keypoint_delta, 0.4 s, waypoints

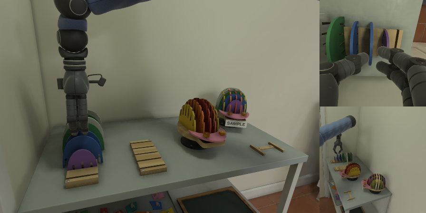R -238 267 558, 1 100 -5, 31 -5 -95, 14, tips 0 -19 176, 15 17 178, -15 18 178. Camera 1216, 2 32 95, 100 -5 0

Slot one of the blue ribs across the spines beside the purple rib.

R501529502497500506500500498t500500500i500500500m500500500
